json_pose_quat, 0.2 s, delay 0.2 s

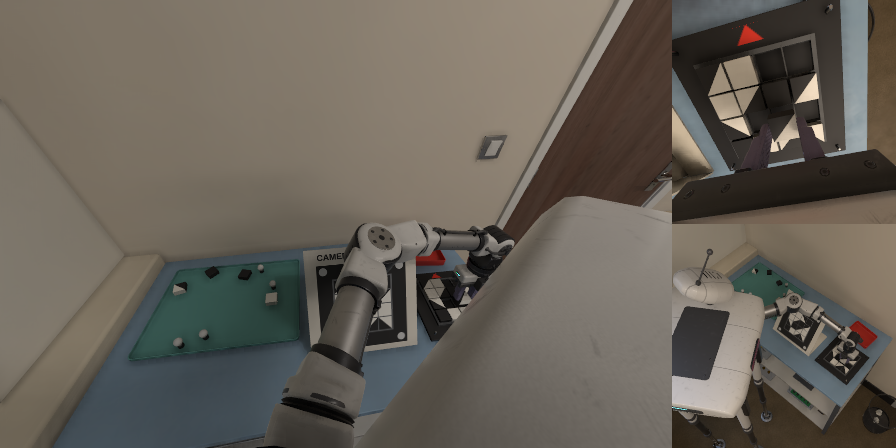R 302 -640 64, 0 -1 -100, -55 -83 1, 35. Base. Head -40 37. Camera 236 -56 664, 61 -52 -60, -65 -76 0
{"arm": {"position": [0.302, -0.640, 0.064], "rotation": [0.003, 0.957, -0.289, 0.000], "gripper": 0.035}, "base": [0.000, 0.000, 0.000], "head": [-0.706, 0.645]}

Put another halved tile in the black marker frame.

{"arm": {"position": [0.302, -0.640, 0.047], "gripper": 0.001}}
